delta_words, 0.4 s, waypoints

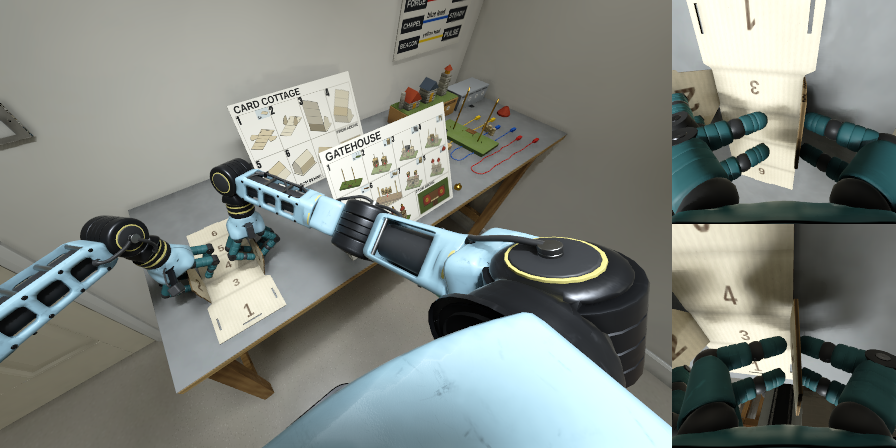R -211 568 344, 3 95 -32, 84 15 52, 7, tips 19 -5 108, 19 18 109, -19 21 108, -19 -6 108. L -319 557 281, 21 97 15, -79 26 -55, 29, tips 19 23 109, 19 -22 109, -19 -22 109, -19 23 110. Base. Camera 610, 0 78 62, 100 0 0

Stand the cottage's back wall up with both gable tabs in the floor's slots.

R left 1 down 1 tipaway 0 close 7t500508495i500487493m500486494r500510494 L right 3 away 2 tipaway 0 close 1t500499501i500499500m500499500r500500500 B500500500
